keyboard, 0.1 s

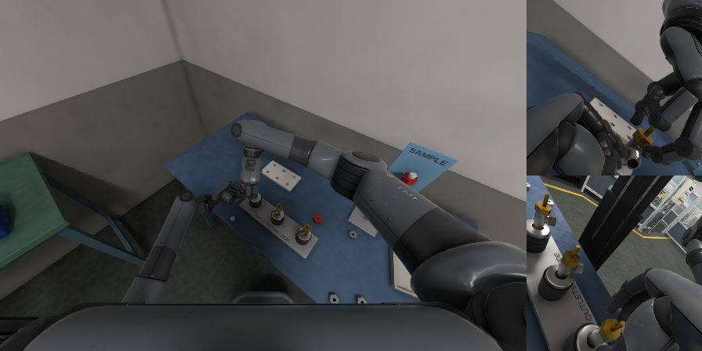R -33 572 383, 0 100 1, -18 1 -98, 39, tips 17 19 123, 26 74 125, 6 74 125, -13 40 67. L -68 611 376, 96 26 -13, -13 0 -99, 0, tips 23 -44 81, 24 -48 124, 6 -44 75, -13 -40 67. Base. Head 0 52. Camera 696, 0 79 62, 100 0 0

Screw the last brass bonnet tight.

R> x12 thumb 0 5 0 index -1 -5 0 middle 0 -6 0
